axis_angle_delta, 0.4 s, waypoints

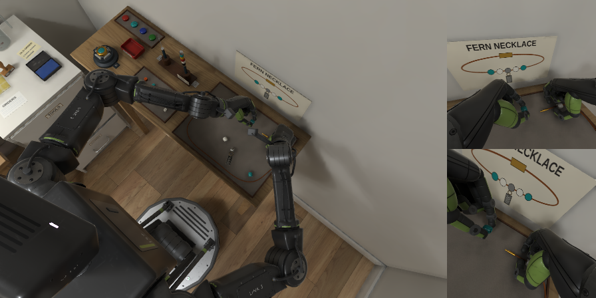R 599 -105 901, -2 21 -98, 100 9 0, 6, tips 17 32 106, 18 62 108, 6 44 74, -10 40 66, -21 39 60. L 590 -13 950, 9 -59 -80, -100 -7 -6, 3, tips 16 -34 125, 16 -60 126, 7 -44 66, -10 -42 59, -22 -41 53. Base. Camera 244 -186 1795, 23 20 -95, 65 -76 -1

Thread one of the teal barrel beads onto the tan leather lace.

right position: 0.0 0.0 -0.5; rotation: 0.19 -0.97 -0.13 0.1; gripper: 0.7; thumb: 0.0 0.0 0.0; index: -0.1 0.0 0.0; middle: 0.0 0.0 0.0; ring: 0.0 0.0 -0.1; little: 0.1 0.0 -0.1
left position: -0.1 0.0 0.1; gripper: 0.0; thumb: 0.1 -0.6 -0.2; index: 0.1 0.6 -0.2; middle: 0.0 0.0 0.0; little: 0.0 0.0 0.0
base: 0.0 0.0 0.0
